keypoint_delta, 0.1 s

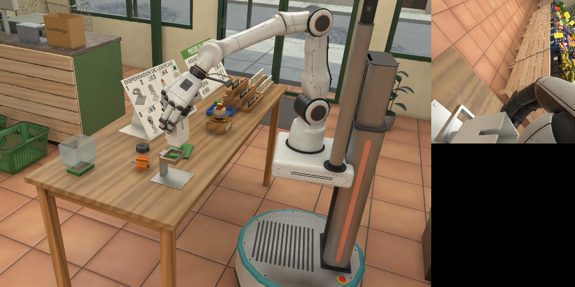R -127 624 1319, -31 92 25, -49 6 -87, 70, tips 22 19 177, 34 110 178, 9 110 178, -14 61 79, -31 60 72. Base. Camera 851, 2 47 88, 100 -4 0

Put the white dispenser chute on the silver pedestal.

R506507485468500479492489499t501527496i499486498m500486497r500500500l501500500 B500500500
